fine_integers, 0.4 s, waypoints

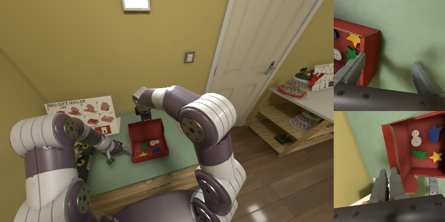R 493 -13 281, 46 0 -89, -89 0 -46, 9. L 418 167 68, 10 -29 -95, -1 96 -29, 94. Base. Camera 21 -20 721, 73 -18 -66, -23 -97 0
49324,-1319,28090,-19584,19500,-4757,941,41791,16735,6819,-410,30105,-4414,9400,0,0,0

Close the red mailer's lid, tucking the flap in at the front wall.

52575,-1285,26021,-19581,19507,-4750,4641,41684,16717,5971,-363,30208,-3899,9354,0,8,1
